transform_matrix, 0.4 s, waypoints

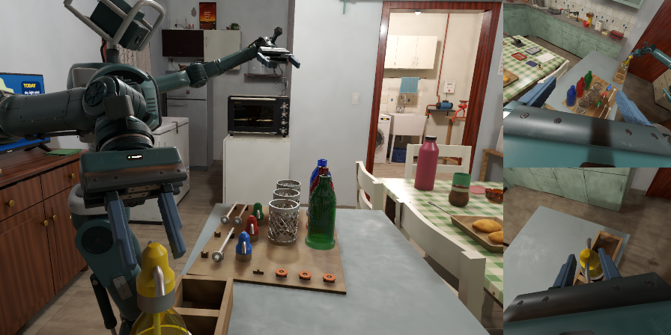R 63 -817 246, 14 -69 -71, -98 -21 0, 42. L 596 -9 500, -4 -93 -37, -100 4 0, 110. Base. Camera 37 -1167 421, 35 91 -23, 93 -36 2
right matrix: 0.149 -0.978 0.144 0.063 -0.690 -0.207 -0.694 -0.817 0.709 0.004 -0.705 0.246; gripper: 0.042
left matrix: -0.012 -0.999 -0.035 0.596 -0.371 0.037 -0.928 -0.009 0.929 0.002 -0.371 0.500; gripper: 0.110
base: 0.000 0.000 0.000

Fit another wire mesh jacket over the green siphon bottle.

right matrix: 0.214 -0.966 0.145 0.118 -0.795 -0.259 -0.548 -0.682 0.567 0.002 -0.824 0.244; gripper: 0.093
left matrix: -0.011 -0.999 -0.035 0.596 -0.371 0.037 -0.928 -0.009 0.928 0.003 -0.371 0.500
